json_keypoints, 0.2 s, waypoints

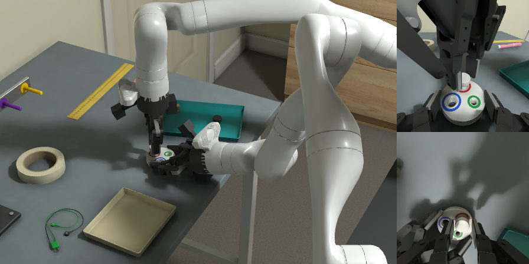R 653 25 855, 0 0 -100, 70 -72 0, 31. L 621 27 821, 93 -1 -37, -1 -100 0, 69. Camera -96 1053 1813, 42 -69 -59, -85 -52 0
{"right": {"points": [652.2, 25.1, 975.1, 635.0, 43.5, 855.1, 670.5, 7.1, 855.2]}, "left": {"points": [509.3, 28.1, 865.2, 620.8, -17.2, 821.3, 621.3, 72.1, 821.4]}}

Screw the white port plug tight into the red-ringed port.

{"right": {"points": [652.5, 26.0, 975.8, 631.4, 40.2, 855.7, 674.3, 12.6, 855.8]}, "left": {"points": [509.6, 28.3, 864.9, 621.0, -12.6, 821.0, 621.5, 67.8, 821.0]}}
